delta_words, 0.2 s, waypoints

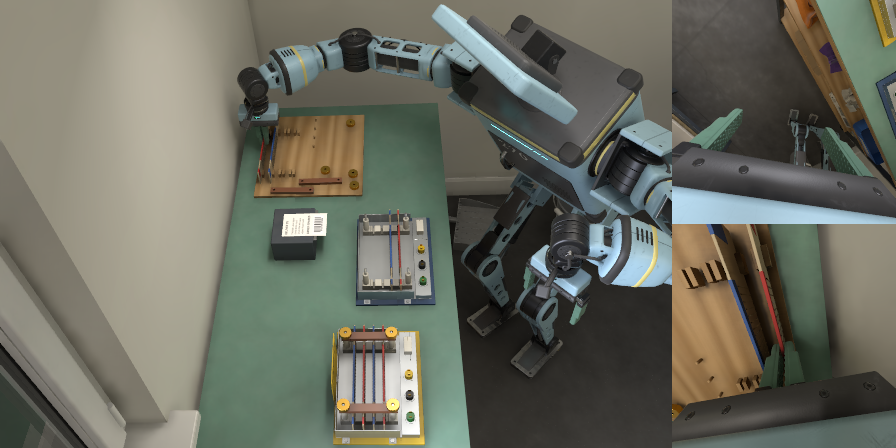R -314 1396 1540, 0 100 0, -100 0 4, 5. L 365 1244 828, 0 100 1, -65 0 76, 110. Base. Camera 1445, -5 76 65, 100 7 0

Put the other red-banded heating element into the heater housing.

R up 29 tipaway 0 close 5 L right 0 tipaway 0 B500500500
